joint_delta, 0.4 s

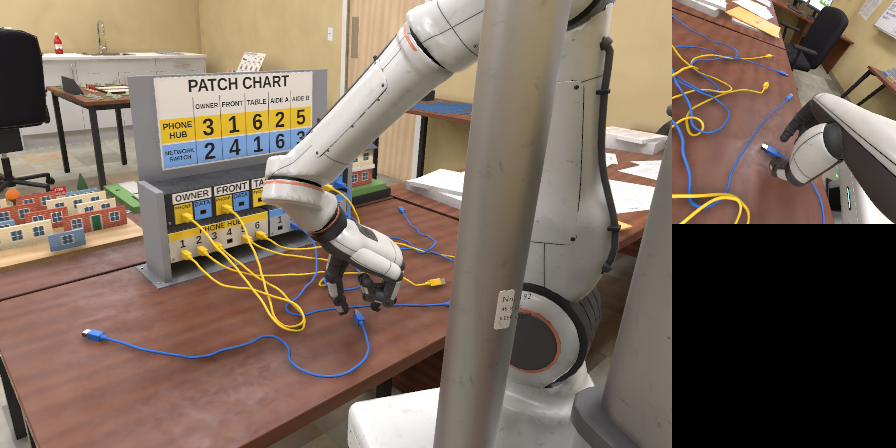R joints -40 0 135 -59 82 132, 399 94 48, 19 0 -98, -2 -100 -1, 23, tips 21 34 176, 21 96 178, 9 62 103, -14 57 92, -30 55 83. Torso joints 369. Base. Camera -370 370 508, 90 -26 -36, -27 -96 2

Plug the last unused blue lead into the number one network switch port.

R544507494485476484501t500500500i499501500m500500501r500500500l500500501 B482518500
